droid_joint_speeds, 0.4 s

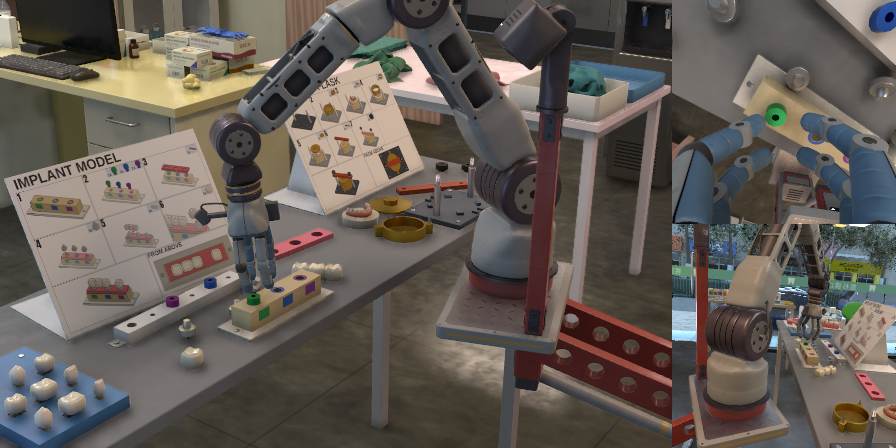R joints -37 27 105 4 55 109, 691 310 89, -13 -3 -99, 27 -96 -1, 32, tips 18 -24 147, 18 24 147, -18 20 146, -18 -20 146. Torso joints 369. Base. Camera 82 1785 826, 28 -88 -37, -95 -30 0

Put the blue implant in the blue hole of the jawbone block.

[0.20, 0.07, -0.11, -0.28, -0.07, -1.89, 0.74, 0.000, 0.000, 0.000, 0.000, 0.000, 0.000, 0.000, 0.000, 0.000, 0.000, 0.000, 0.000, 0.000, 0.000, 0.000, 0.000]
